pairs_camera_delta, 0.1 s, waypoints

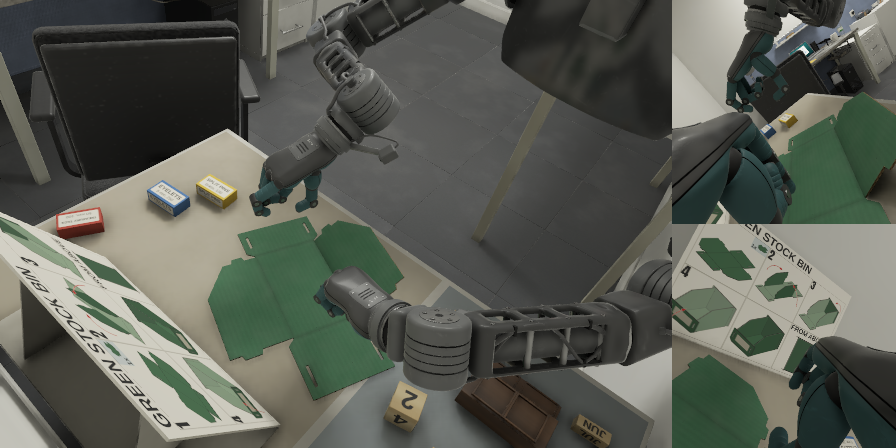R -87 -15 783, -30 72 63, -81 15 -56, 29, tips 16 17 107, 16 78 107, 6 44 74, -10 40 66. L 4 126 732, -33 42 84, 52 83 -21, 0, tips 21 -44 81, 17 -48 124, 6 -43 74, -10 -40 66. Base. Camera 1503, 13 -68 -72

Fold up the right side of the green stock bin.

R: position x=-8 y=+12 z=-5 rotation rx=+0.1 ry=+0.1 rz=+0.0 grip=-1 thumb thumb_x=+0 thumb_y=-1 thumb_z=+0 index index_x=+0 index_y=+0 index_z=+0 middle middle_x=+0 middle_y=+0 middle_z=+0 ring ring_x=+0 ring_y=+0 ring_z=+0 | L: position x=-6 y=-5 z=+11 rotation rx=+0.5 ry=-0.4 rz=-0.2 grip=+1 thumb thumb_x=+0 thumb_y=+0 thumb_z=+0 index index_x=+0 index_y=+0 index_z=+0 middle middle_x=+0 middle_y=+0 middle_z=+0 ring ring_x=+0 ring_y=+0 ring_z=+0 | base forward=+1 left=+0 turn_left=+0.0
